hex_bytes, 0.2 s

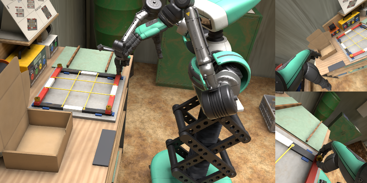R -32 780 1367, 0 100 0, 10 0 99, 16, tips 15 32 124, 24 63 125, 6 63 125, -10 42 56, -22 42 51. L 57 433 884, 0 100 0, 100 0 6, 96, tips 15 12 123, 21 -106 124, 4 -106 125, -13 -107 122, -28 -104 102. Base. Camera 1701, 5 55 83, 100 -9 0

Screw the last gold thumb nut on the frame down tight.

8008008007FE8007EAFB87F276283380E84D8197FF85A8278018037F8800800800800800800800800800000800800800800800800800800800800800800800800800800800800
